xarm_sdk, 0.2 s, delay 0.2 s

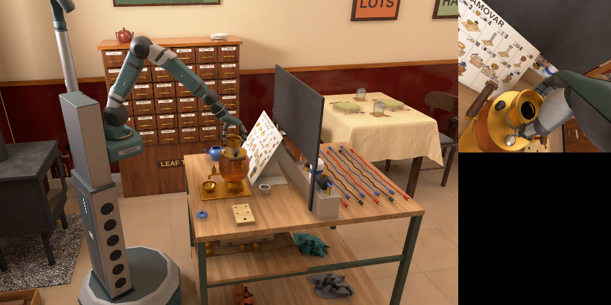R 474 -358 282, -2 1 -100, 75 -67 -2, 70, tips 15 4 125, 21 88 125, 4 89 125. Base. Camera -555 -1583 974, 57 70 -43, 77 -64 -1
arm.set_servo_cartesian([474.5, -358.3, 281.7, -179.1, 0.4, 48.2])
arm.set_gripper_position(619)
arm.move_thumb(15.4, 3.7, 124.5)
arm.move_index(21.0, 88.4, 125.0)
arm.move_middle(3.8, 88.7, 125.1)
base.move(0.0, 0.0, 0.0)

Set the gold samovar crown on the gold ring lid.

arm.set_servo_cartesian([474.2, -358.9, 272.5, -179.1, 0.4, 48.2])
arm.set_gripper_position(486)
arm.move_thumb(15.9, 23.3, 124.0)
arm.move_index(20.6, 75.8, 125.0)
arm.move_middle(4.2, 82.2, 124.5)
